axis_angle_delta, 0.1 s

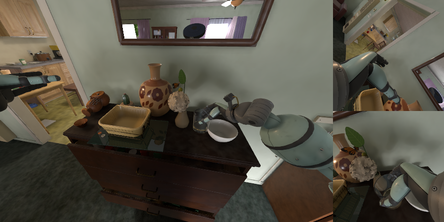R 535 -219 154, 34 61 -71, 88 -48 1, 70, tips 15 6 125, 20 90 126, 4 91 125, -13 87 122. L 495 301 365, 82 -57 -3, -57 -82 8, 96, tips 15 12 123, 21 -106 124, 4 -106 125, -13 -107 122. Camera 138 -10 457, 83 -9 -54, -11 -99 0

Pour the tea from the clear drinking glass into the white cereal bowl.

right position: 0.2 -4.6 0.6; rotation: -1.00 0.02 0.01 4.6; gripper: 5.5; thumb: 0.2 4.0 -0.7; index: 0.0 -2.2 -0.1; middle: 0.0 -1.3 -0.1; ring: 0.1 -0.5 0.0
left position: 0.0 0.0 0.0
